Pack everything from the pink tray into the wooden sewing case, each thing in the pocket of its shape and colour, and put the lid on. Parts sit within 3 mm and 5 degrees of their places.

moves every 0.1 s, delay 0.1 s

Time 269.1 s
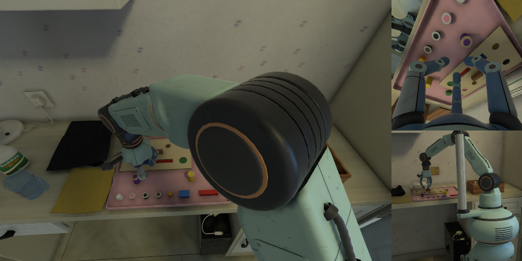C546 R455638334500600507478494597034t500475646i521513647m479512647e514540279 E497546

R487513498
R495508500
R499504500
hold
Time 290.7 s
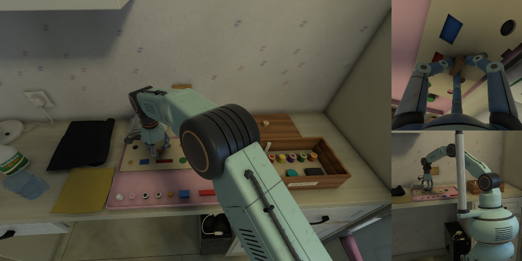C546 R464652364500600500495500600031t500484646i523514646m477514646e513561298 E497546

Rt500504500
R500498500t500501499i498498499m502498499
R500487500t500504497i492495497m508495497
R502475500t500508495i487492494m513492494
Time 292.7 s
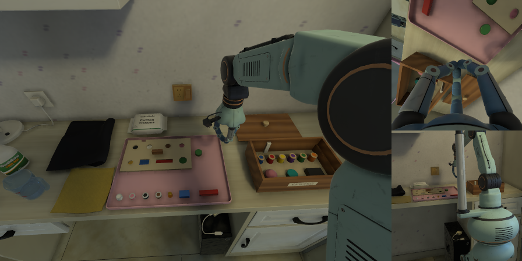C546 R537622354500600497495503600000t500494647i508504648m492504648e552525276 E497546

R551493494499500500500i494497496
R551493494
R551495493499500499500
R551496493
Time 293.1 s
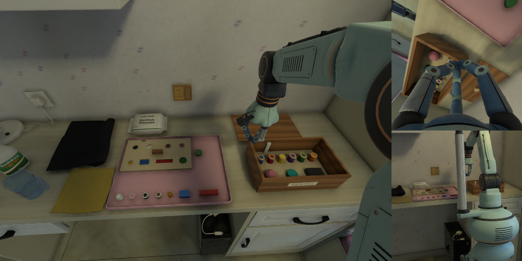C546 R560619352499600496495504600000t500495647i507505647m493504647e558523273 E497546

R552497493499500499500i495497497m505497497
R551500494
R549506494499500499500
R546511494
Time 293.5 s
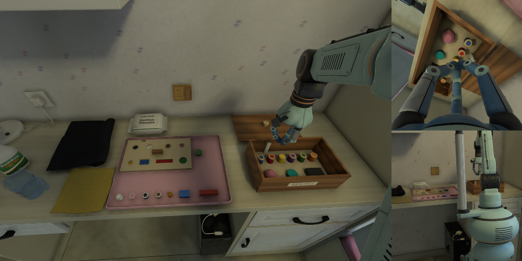C546 R582618348499600495495505600000t500495647i507505647m493505647e564524273 E497546

R532518496499500499500t500504498m505497497
R517523498i495497497
R506517499t500503498
R501508500
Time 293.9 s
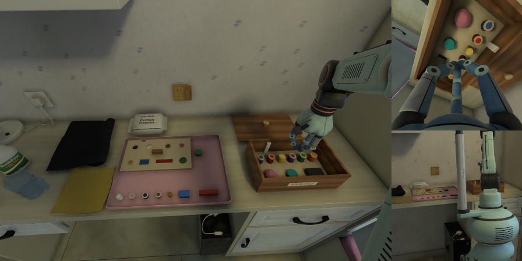C546 R595626347500600493495507600000t500495647i507505647m493505647e567526277 E497546

R500502500m505497497
Rt500503498
hold
Ri496498497m504498497
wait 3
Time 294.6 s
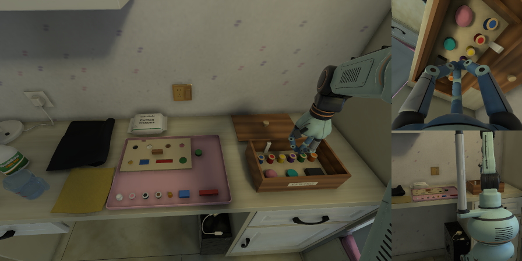C546 R595627347500600493495507600000t500495646i508505647m493505647e567526277 E497546

R497492501t500502498i496498498
R491486501t500496499i501501499m499501499
R476487503t500484500i511507500m489507500
R461493505t500477501i518510501m482511501
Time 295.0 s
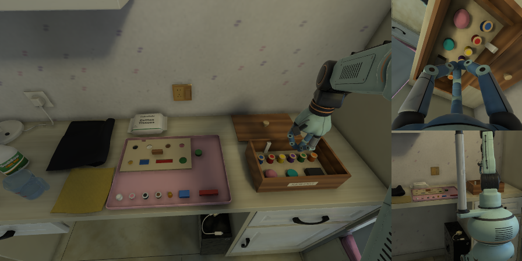C546 R590623348501600494495506600005t500490646i509506646m491506646e565525275 E497546

R452498506501500500500t500479501i517510501m483510501
R449502506i511506500m489506500
R447504507t500496500m495502500
R447506507
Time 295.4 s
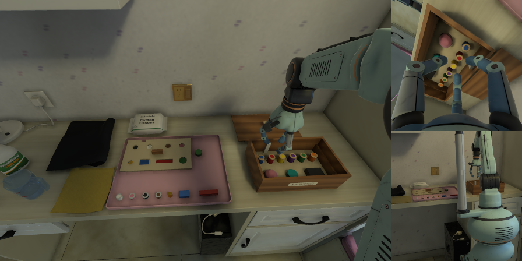C546 R567623351501600495495505600043t500470647i525515647m475516647e559524275 E497546

R447507507501500501500
R448507507t500501500i500499500m500499500
R448507507501500501500
R448508508
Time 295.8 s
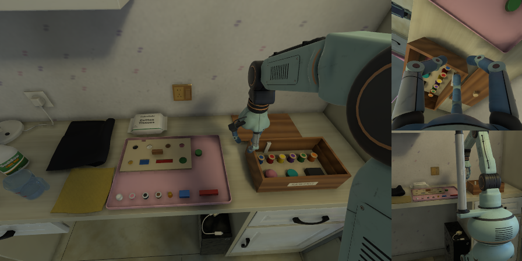C546 R544626354501600496495504600043t500471647i526515646m474515647e552526278 E497546

R447509507501500501500
R447509507
R448509507501500501500
R449509507
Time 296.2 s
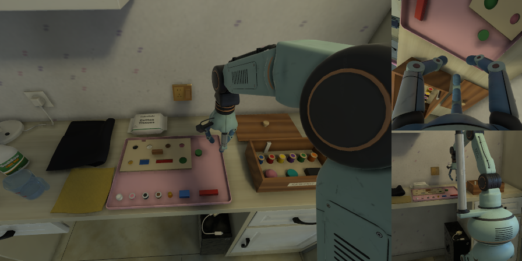C546 R521630357501600497495503600043t500471647i526515646m474515647e544531283 E497546

R449509507502500500500
R448509507
R448509507
R449510508501500501500
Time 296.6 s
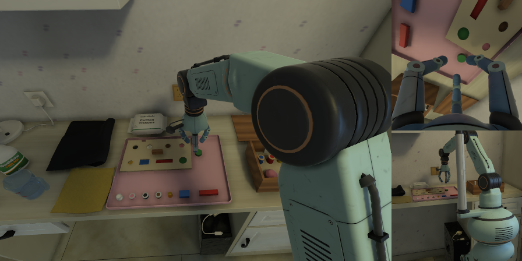C546 R498634360501600498495502600043t500471647i526515646m474515647e534538289 E497546

R448510508
R448510507501500501500
R449512507
R454514506501500501500
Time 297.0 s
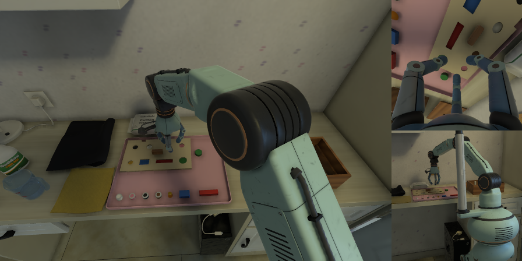C546 R475639363501600499495501600043t500471647i526515646m474515647e521550295 E497546

R466516505
R480517503
R491512501
R498506500
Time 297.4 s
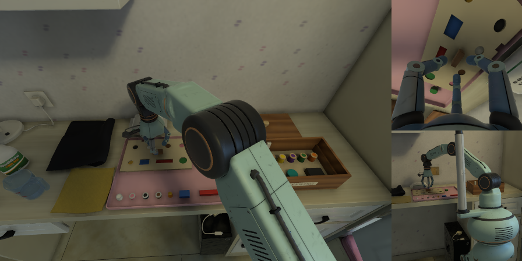C546 R464645364500600499495501600043t500471647i526515646m474515647e514558297 E497546

hold
R501500501
hold
hold
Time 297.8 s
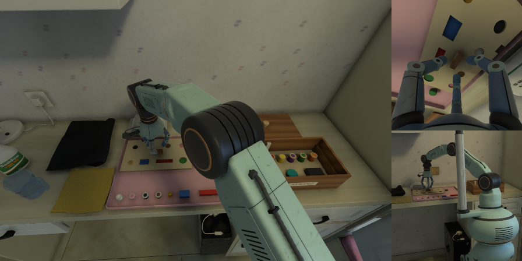C546 R464646364500600500495500600043t500471647i526515646m474515647e514558297 E497546

hold
R500505500
R500511501
R500513501
R500511500t500505500i496498500m505497500
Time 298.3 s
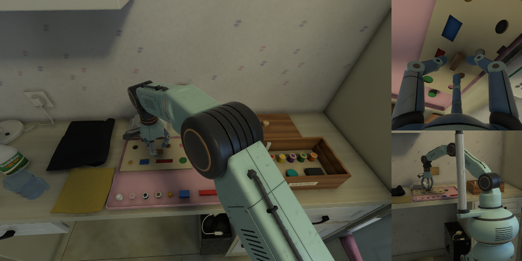C546 R464649365500600500495500600043t500471647i526515646m474515647e514560298 E497546

R500508499
R500505500t500505500i496498500
Rt500505500i496498500m505497500
Rt500505500i496497500m500500499
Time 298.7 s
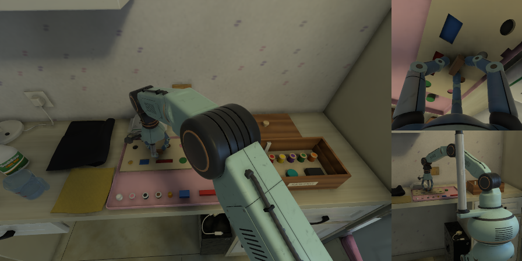C546 R464652365500600500495500600033t500476647i522513646m479513647e514561299 E497546

Rt500505500m499500500
Rt500505500i496497500
Rt500505500i496497500m499500500
Rt500505500i495497500
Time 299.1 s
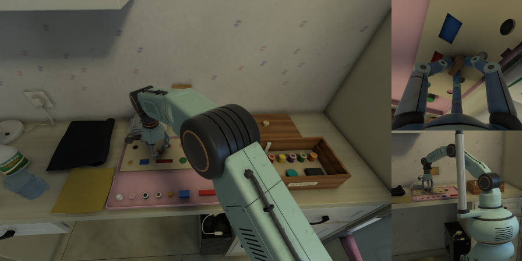C546 R464652365500600500495500600027t500482647i519511647m479512647e514561299 E497546

Rt500503500i495496500
Rt500500499i495496499
Ri494495499
Ri494494499
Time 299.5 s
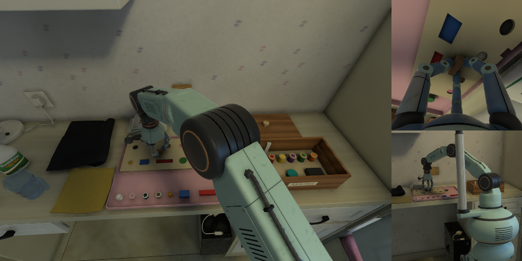C546 R464651365500600500495500600024t500483647i515511648m478512647e514561299 E497546

Rt500504499i496496498m503498499
Rt500509497i493494495m508495497
Rt500513494i489491492m513493494
Rt500513494i489490492m512493494
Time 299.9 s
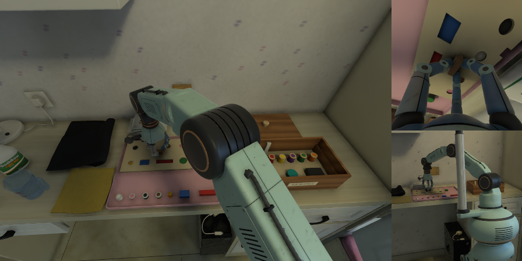C546 R464652365500600500495500600018t500484647i511510647m482510645e514561299 E497546

R500498500t500513494m507494496
R500487500i494489496m502494499
R502475500t500512495i496489496m500494500
R508469498i497488496
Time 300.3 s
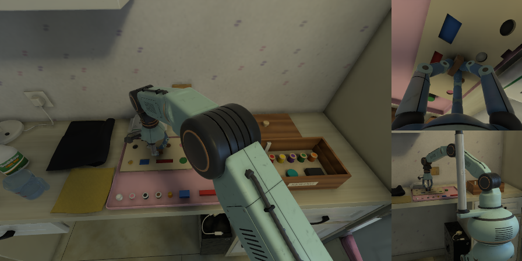C546 R465648364500600500495500600012t500484647i507509645m488509643e515559297 E497546

R517468497
R531472496i498488496m500494498
R543477495
R550482494t500514493i499488496m499494498
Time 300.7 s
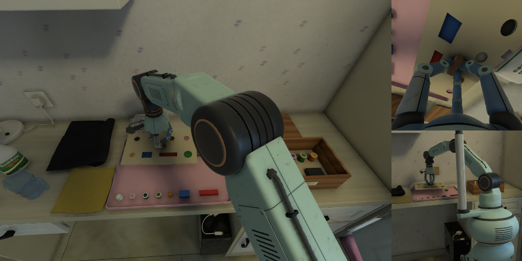C546 R475635363500600500495500600012t500483647i507508645m488508644e523547293 E497546

R551485493
R551487493499500499500
R550488493i500488497m498494500
R552488493
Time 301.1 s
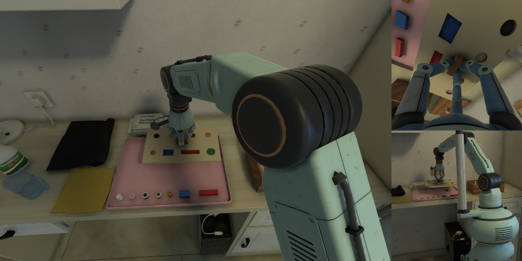C546 R497629360500600500495500600012t500483647i507508645m487508643e536536287 E497546

R552488493
R551489494t500515492m498493499
R551490494499500499500
R552491493
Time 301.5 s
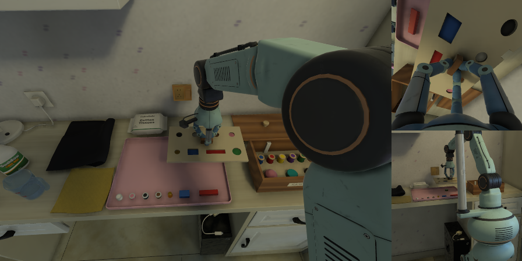C546 R520624357500600499495501600013t500483647i508508645m487508644e546528280 E497546

R551491493499500500500
R551491493
R550492494499500499500
R550493494
